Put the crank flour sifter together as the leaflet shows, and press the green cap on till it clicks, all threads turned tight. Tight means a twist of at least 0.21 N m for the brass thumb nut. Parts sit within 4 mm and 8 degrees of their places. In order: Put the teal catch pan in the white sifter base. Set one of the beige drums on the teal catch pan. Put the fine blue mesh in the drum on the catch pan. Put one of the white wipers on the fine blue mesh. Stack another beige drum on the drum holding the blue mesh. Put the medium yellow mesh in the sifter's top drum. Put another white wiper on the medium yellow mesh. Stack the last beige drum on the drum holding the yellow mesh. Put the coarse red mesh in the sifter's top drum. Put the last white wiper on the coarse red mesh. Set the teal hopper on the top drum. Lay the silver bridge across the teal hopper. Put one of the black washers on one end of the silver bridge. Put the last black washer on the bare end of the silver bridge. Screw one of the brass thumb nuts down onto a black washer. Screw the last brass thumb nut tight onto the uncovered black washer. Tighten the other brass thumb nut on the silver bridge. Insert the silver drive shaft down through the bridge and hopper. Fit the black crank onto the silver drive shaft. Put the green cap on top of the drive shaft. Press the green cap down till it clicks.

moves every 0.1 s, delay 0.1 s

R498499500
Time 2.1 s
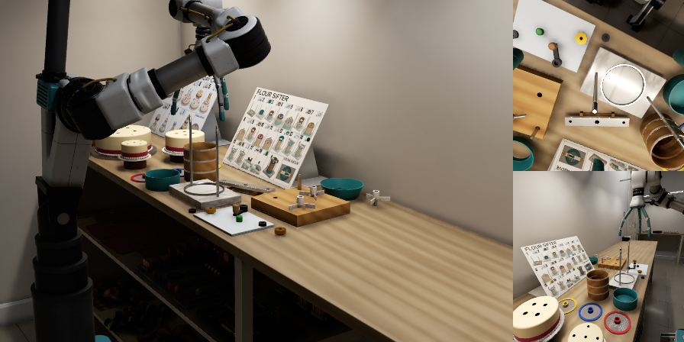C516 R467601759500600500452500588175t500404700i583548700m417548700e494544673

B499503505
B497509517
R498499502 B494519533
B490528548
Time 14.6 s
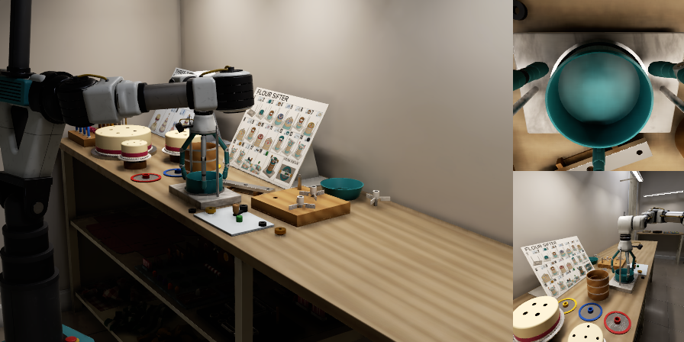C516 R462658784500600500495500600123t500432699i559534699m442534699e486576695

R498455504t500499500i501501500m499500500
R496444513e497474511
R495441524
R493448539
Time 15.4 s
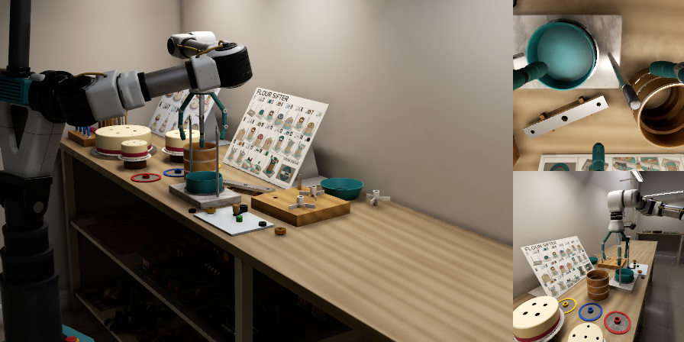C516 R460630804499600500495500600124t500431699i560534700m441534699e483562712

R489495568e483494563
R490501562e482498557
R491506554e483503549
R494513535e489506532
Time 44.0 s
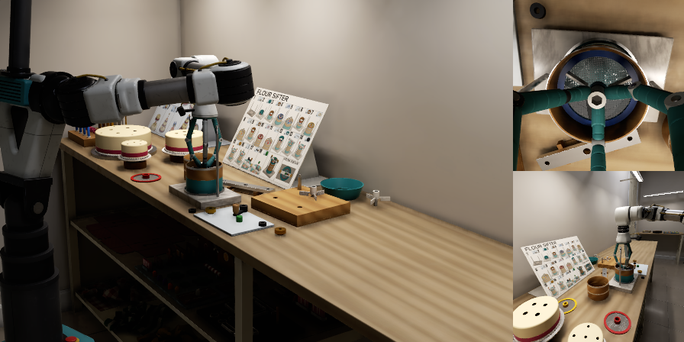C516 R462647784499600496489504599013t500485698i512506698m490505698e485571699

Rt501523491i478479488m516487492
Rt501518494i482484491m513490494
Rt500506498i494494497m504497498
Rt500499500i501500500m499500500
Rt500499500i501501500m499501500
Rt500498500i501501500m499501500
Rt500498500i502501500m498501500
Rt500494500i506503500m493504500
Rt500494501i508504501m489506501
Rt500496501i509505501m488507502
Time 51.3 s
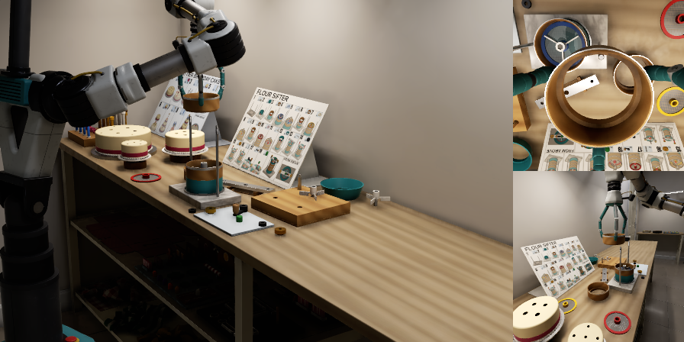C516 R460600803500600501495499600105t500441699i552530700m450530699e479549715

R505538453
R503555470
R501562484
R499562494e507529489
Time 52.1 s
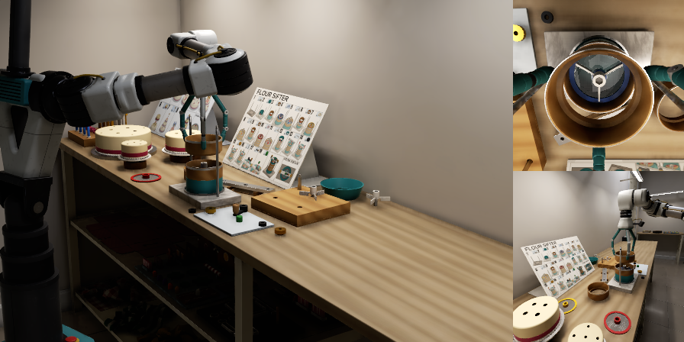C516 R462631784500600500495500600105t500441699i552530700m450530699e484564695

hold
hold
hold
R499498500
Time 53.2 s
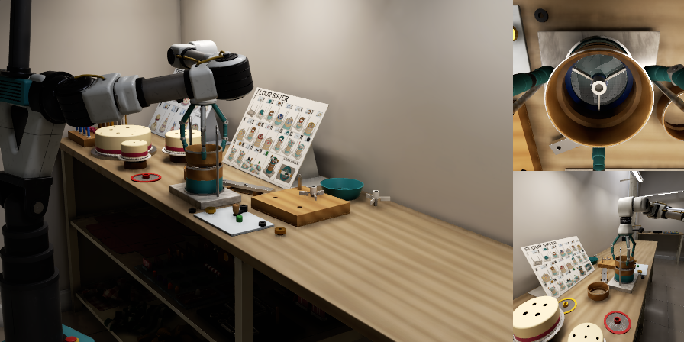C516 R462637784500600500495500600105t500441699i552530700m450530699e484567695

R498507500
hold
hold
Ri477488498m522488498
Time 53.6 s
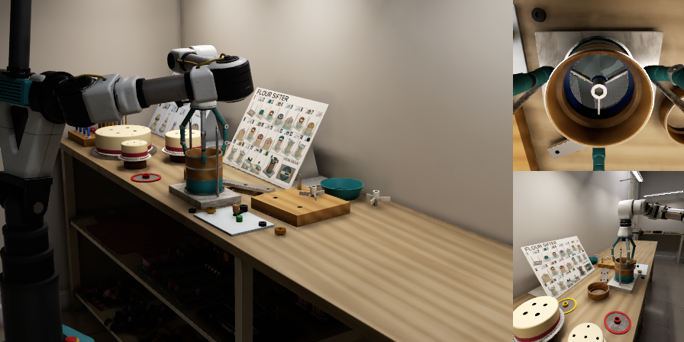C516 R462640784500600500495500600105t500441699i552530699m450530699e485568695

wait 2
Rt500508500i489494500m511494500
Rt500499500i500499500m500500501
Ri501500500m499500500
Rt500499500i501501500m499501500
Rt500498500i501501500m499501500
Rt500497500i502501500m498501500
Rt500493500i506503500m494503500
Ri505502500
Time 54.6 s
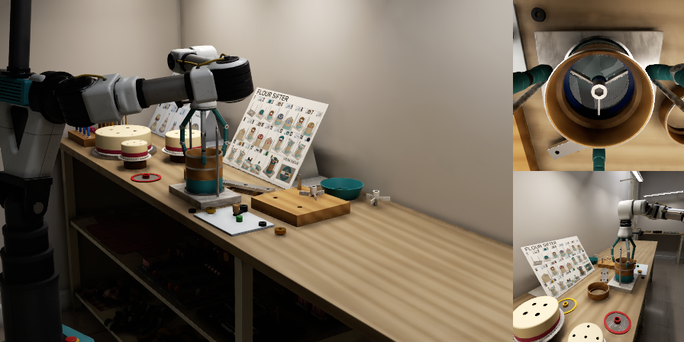C516 R462640784500600500495500600113t500437699i555532699m446532700e485568695

hold
hold
R498496500
R498490500
R498478500
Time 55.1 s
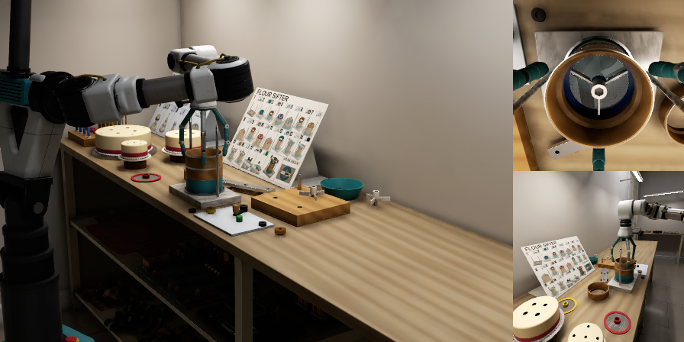C516 R462640784500600500495500600123t500432699i559534699m442534700e485568695

R499463500
R498450503t500506500i495497500m504497500
R498441509500499500500t500512500i490494500m509494500e495475510
R497440520500498500500t500513500i489494500m510494500e494471521
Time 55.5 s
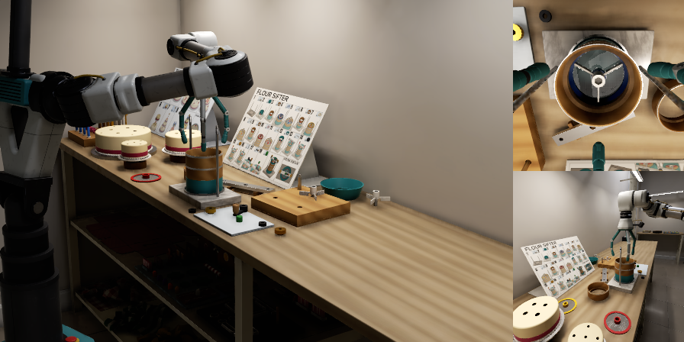C516 R462627784500600500495500600116t500436699i556532699m444532700e484565696

R496444533500496500500t500513500i489494500m510494500
R495457546500495500500t500512500i489494500m510494500
R495474557500494500500t500512500i489494500m510494500
R495491562499493500500t500512500i490494500m510494500
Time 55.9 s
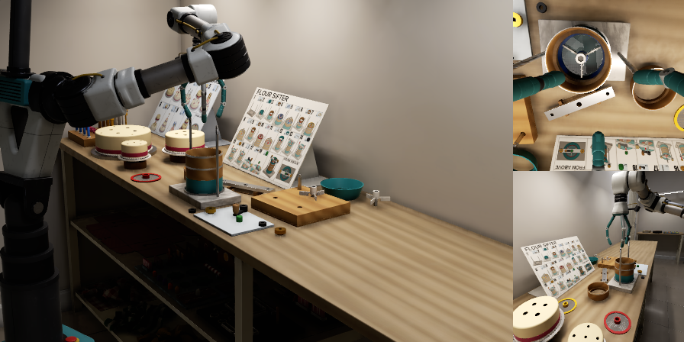C516 R462610796500600500491500600082t500454699i542521699m458524700e482555706

R495505565500493499500t500512500i489495500m511494500e489496561
R495513565500493499500t500512500i490494500m511494500
R495518564501493499500t500512500i490494500m511494500
R495520563501493499500t500505500i491495500m509495500
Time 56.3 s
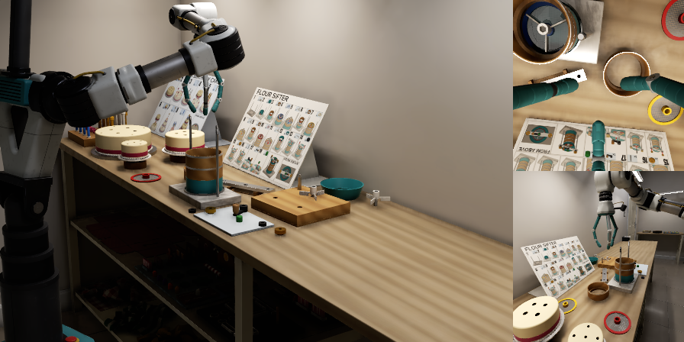C516 R460611818500600499483501598051t500470699i528516699m471517700e478552727

R495521563501493500500t500504500i496498500m505497500
R495520563501493499500i498499500e477511555
R495520563501493499500t500508499i492496498m508495498
R495522563501493499500t500502499i497498499m504498499
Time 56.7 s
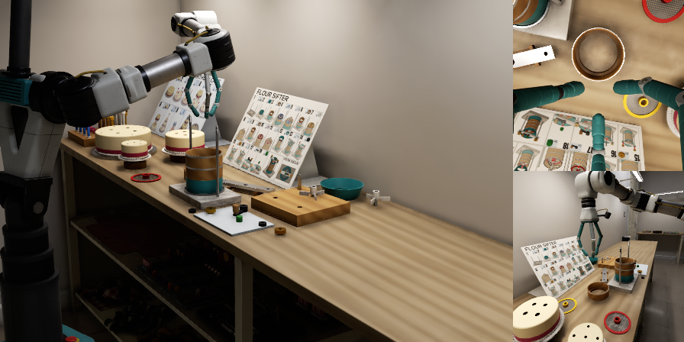C516 R459619840500600499474501597037t500476699i522513699m478513700e472556747

R495525561501493500500t500498500i501500500m499500500
R496532557501493499500t500496501i504502501m496502501
R496539552501494499500
R496546544501495499500e463530544
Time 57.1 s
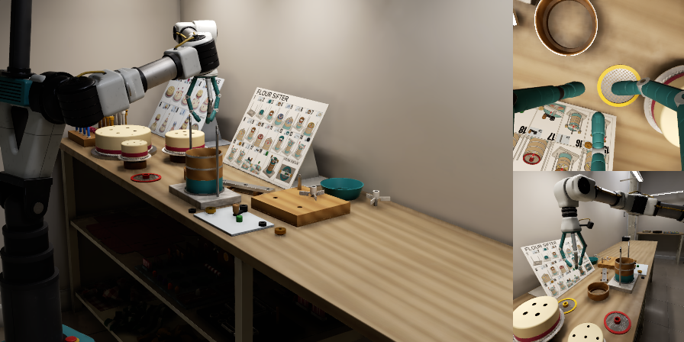C516 R458628861500600499466501594035t500476699i521512699m479512699e460562767

R497553536501496499500e466532536
R498556526
R498556516501498499500
R499548508
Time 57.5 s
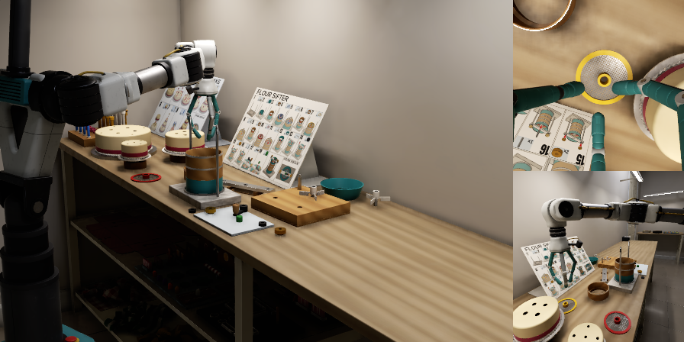C516 R458647873500600499462501593036t500475699i521512699m479512699e448572780

R499535503
R498521501
hold
hold
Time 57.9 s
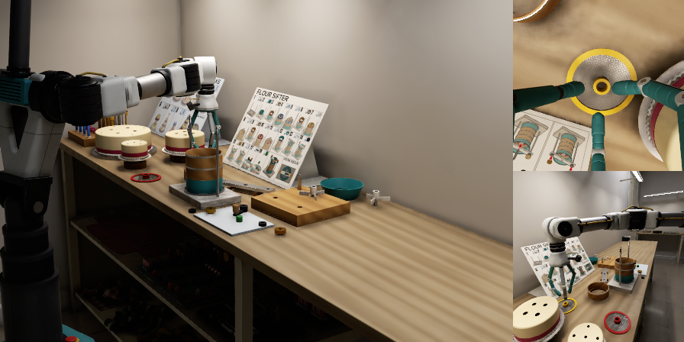C516 R458659874500600499462501592036t500475699i521512699m479512699e446580783

hold
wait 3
R499498498
hold
hold
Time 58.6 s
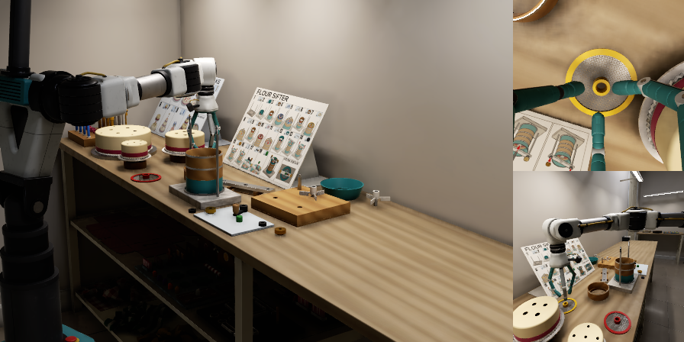C516 R458659874500600500462500592036t500475699i521512699m479512699e446581782

R498499499
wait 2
R497503501
R497509502
R497519503
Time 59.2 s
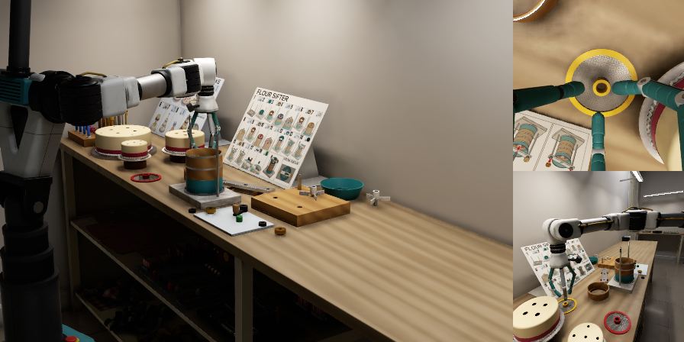C516 R458660874500600500462500592036t500475699i521512699m479512699e447581782

R497526502
R498526500e493514504
R499520499
R499511499
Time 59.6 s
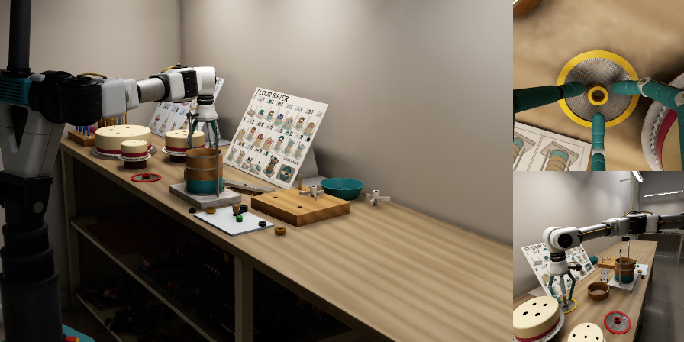C516 R457668875500600500462500592036t500475699i521512699m479512699e444585784

hold
hold
Rt500503500i498499500m502499500
Rt500508500i494497500m507496500
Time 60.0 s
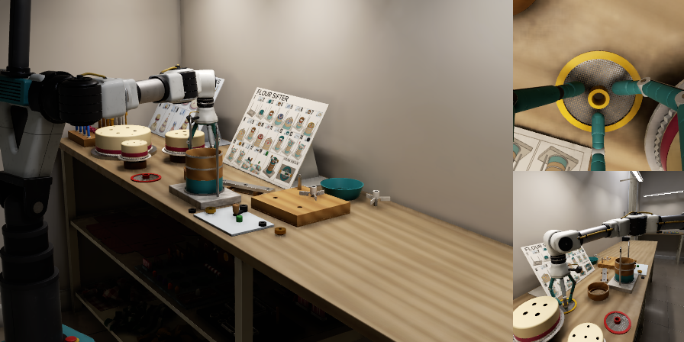C516 R457670875500600500462500592036t500476699i521512699m479512699e444586784

Rt500512500i491495500m510495500
Rt500502500i499499500m502499500
Rt500505498i494496498m506497498
Rt500508497i489494496m511494496
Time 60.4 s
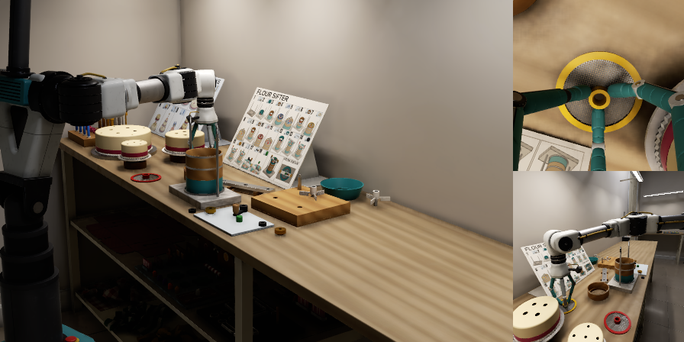C516 R457670875500600500462500592022t500483699i516509699m485508699e444586784

R498499499t500510497i487493496m512493496
R498494499
R498485499m511494496
R498469499
R498454498
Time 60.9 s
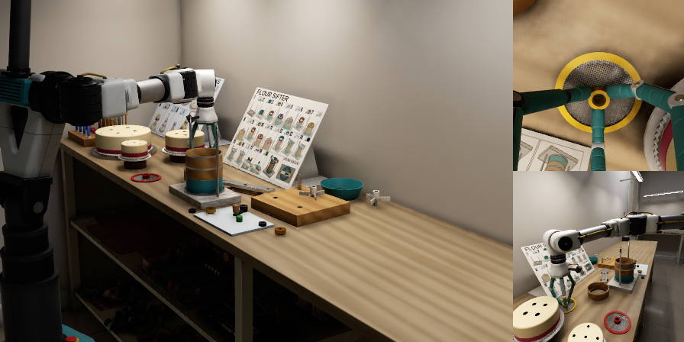C516 R457669875500600500462500592018t500485699i514508698m486507699e444586784

R499441498
R499434496e497467499
R499430493500501500500e499463495
R499430487e504463491
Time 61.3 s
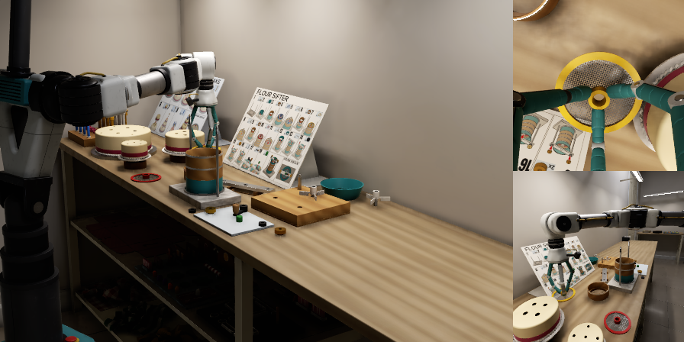C516 R457651875500600500462500592018t500485699i514508698m486507699e445577783

R499433479500502500500e513465482
R500437470500503500500e521466475
R500443461500505500500
R501449453500505501500
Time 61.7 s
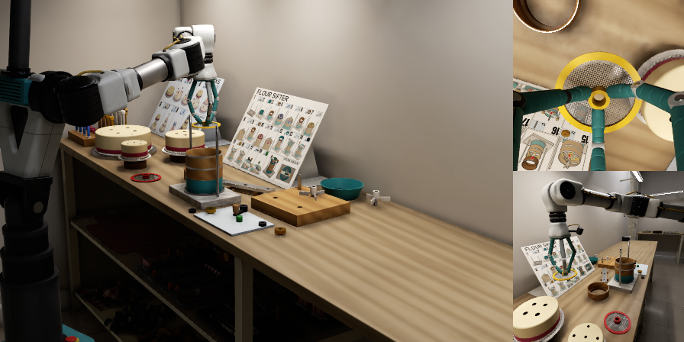C516 R458629869501600500464500593018t500485699i514508698m486507699e450564777

R501458445499506501500
R502465440499506501500e535479449
R502473436499507500500
R502478434499507500500
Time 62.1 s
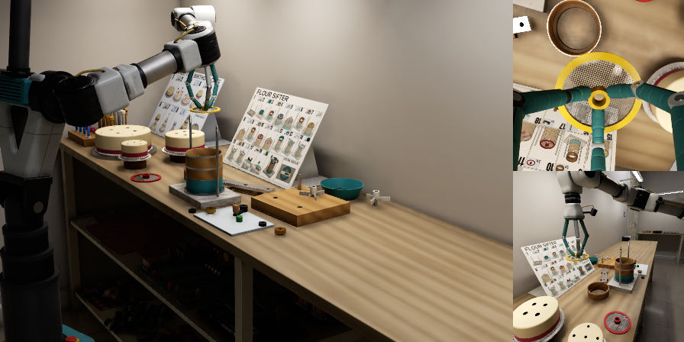C516 R459613852500600501470499595018t500485699i514508698m486507699e463555760

R502482433499508501500
R502483432499508501500
R502484432499508501500e522495439
R501485432499507500500e518496440
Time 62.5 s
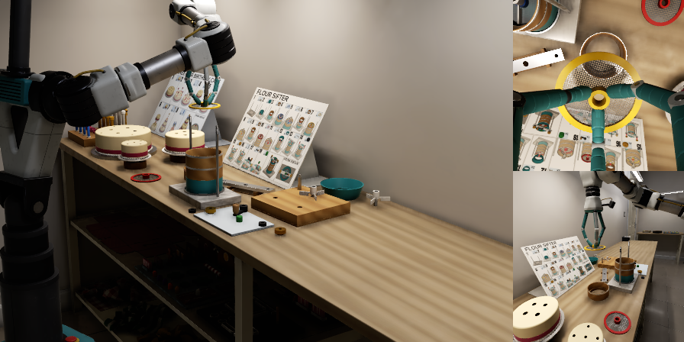C516 R460607829500600501479500598018t500485699i514508698m486507699e473551740

R501489432499507500500e515498438
R502495432499507500500
R502507434499507501500
R502520438499507501500
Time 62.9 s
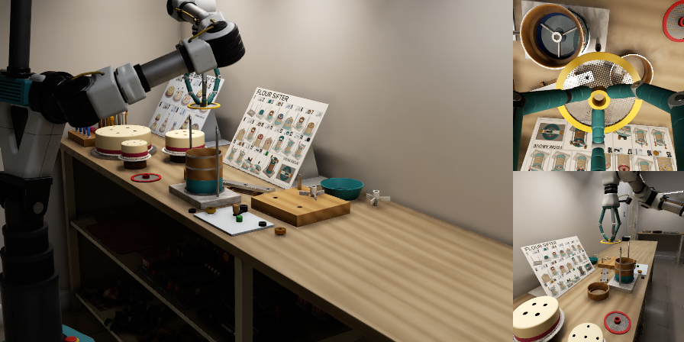C516 R461603806501600501487499599018t500485699i514508698m486507699e479550718

R501537449499506501500
R501549461499504500500
R500555474499503500500e506527470
R499554485
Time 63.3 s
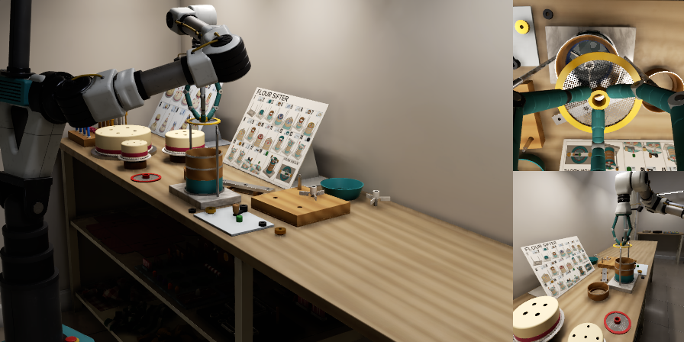C516 R462614787500600500494500600018t500485699i514508698m486507699e482557700

R498543493
R498530498
R498515499
R498506500
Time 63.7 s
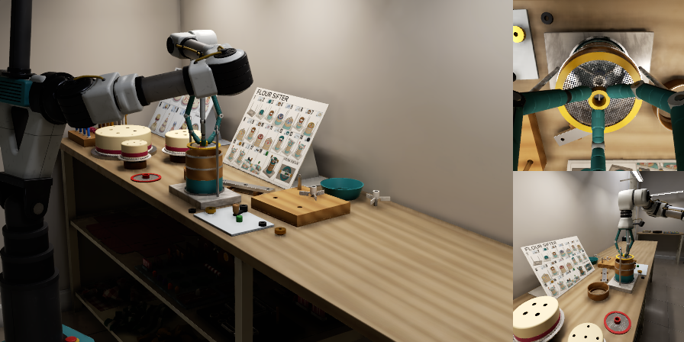C516 R462630784500600500496500600018t500485699i514508698m486507699e484564695

hold
hold
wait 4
R499499501
hold
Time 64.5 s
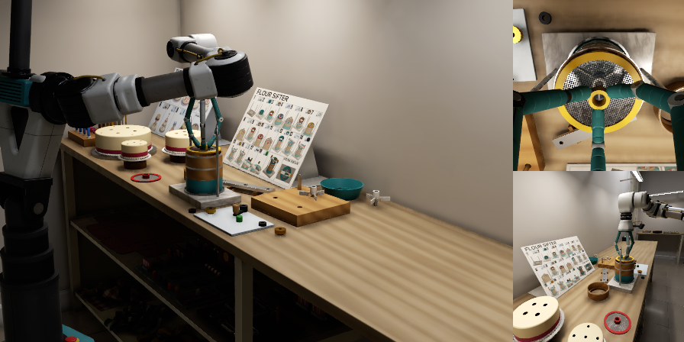C516 R462631784500600500496500600018t500485699i514508698m486507699e484565695

hold
hold
hold
R498503499
R498509499
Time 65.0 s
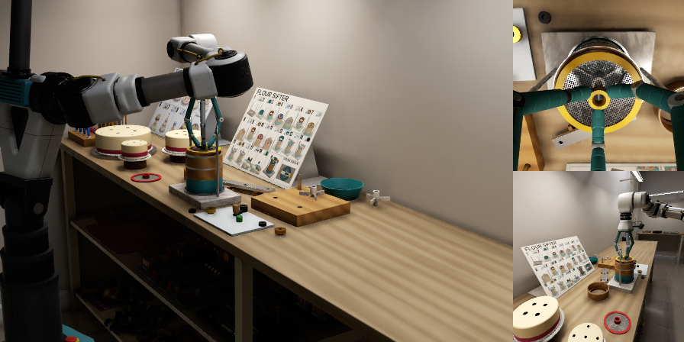C516 R462632784500600500496500600018t500485699i514508698m486507699e484565696

R498517499
R499521499
R499520500
R499515500
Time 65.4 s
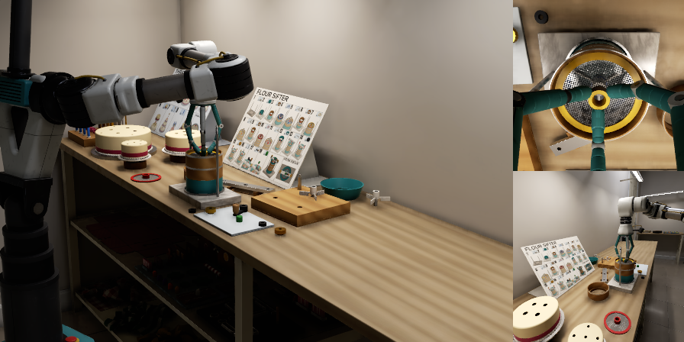C516 R462637784500600500496500600018t500485699i514508698m486507699e484567695

R498510500
R498506500
R498503500t500507498i488495496
hold
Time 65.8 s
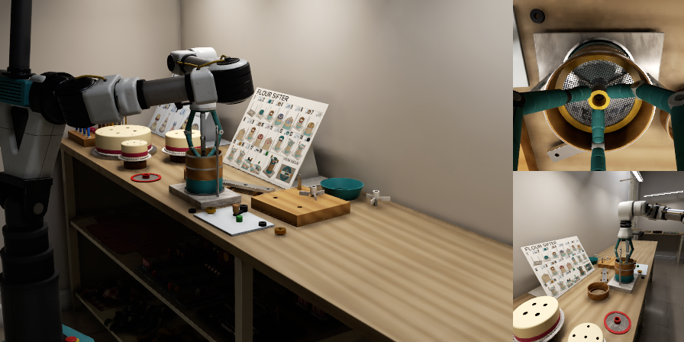C516 R462641784500600500496500600018t500485699i514508698m486507699e485569695

hold
Rt500506498i491496497m509495497
Rt500502499i497498499m503498499
Rt500499500i501500500m499500500
Rt500499500i501501500m499501500
R499500499t500498500i502501500m498501500
Rt500498500i502501500m498502500
Rt500496500i504502500m496502500
Rt500496500i504502500m496502500
Rt500496500
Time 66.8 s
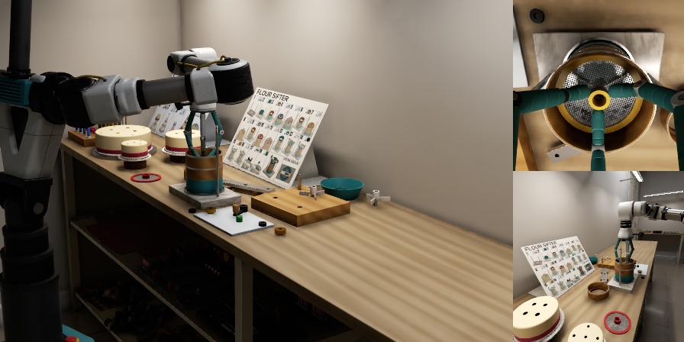C516 R462641784500600500496500600024t500482698i517510698m484509698e485570695

Ri503502501m497502501
R499499500t500498501
R499494500
R499486500
R499470500i500500501e498487498
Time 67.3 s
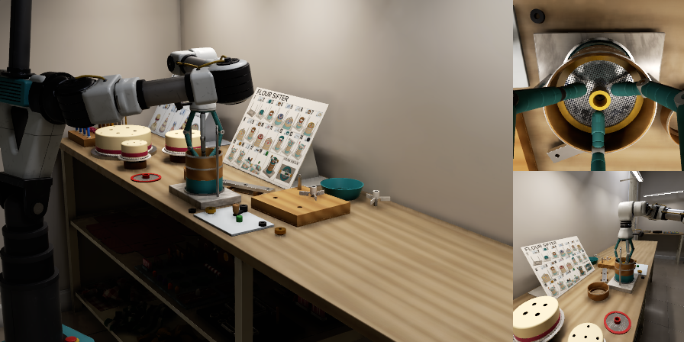C516 R462641783500600500496500600032t500478699i520512699m481511699e485569695

R500456500m500500501e496482497
R505444498t500503499i496497499m504498499e495478496
R513441496t500500501i499499500m501500500
R529449492500499500500
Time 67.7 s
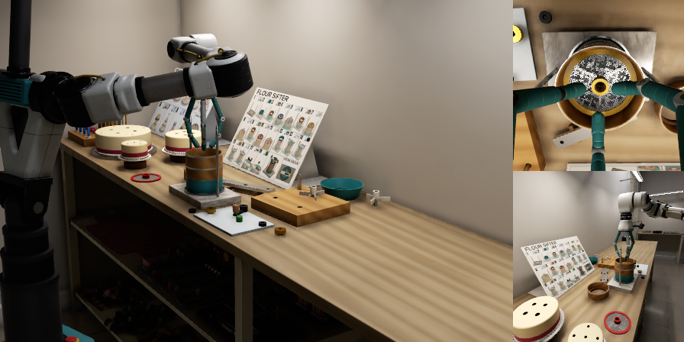C516 R463629783500600500496500600031t500478699i519511699m481511699e484564695

R543463488t500499501
R554484484500498500500
R559500483
R560514482500498499500e500515481
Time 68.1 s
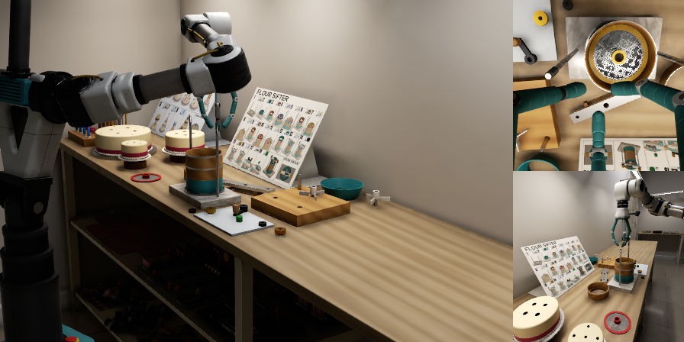C516 R476615780500600500495500600031t500478700i519511700m481511699e483562690

R560521483
R559524483500498499500
R559524483
R559525483500498499500
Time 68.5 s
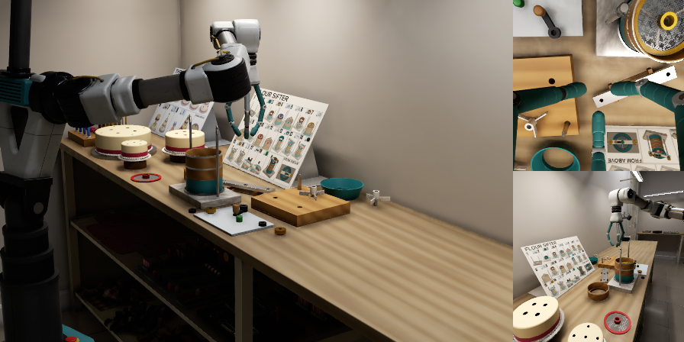C516 R496621774499600500493499600031t500478700i519511700m481511699e483567685

R559525483
R559525483500498499500e502508502
R559524483
R559523483500498499500
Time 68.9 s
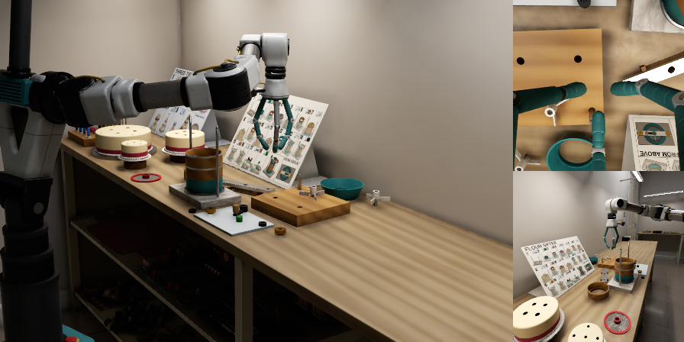C516 R517631768499600500490500600031t500478700i519511700m481511699e483571684

R557524484
R550527485500498498500
R541529488
R526526492
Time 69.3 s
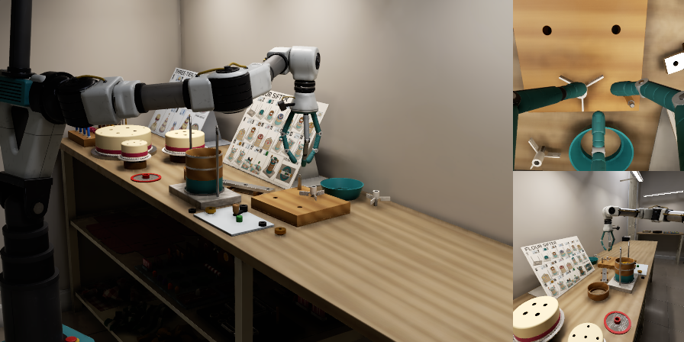C516 R537639763499600500488499599031t500478700i519511700m481511699e484574687

R512521496500500499500
R502512499
hold
R498500500
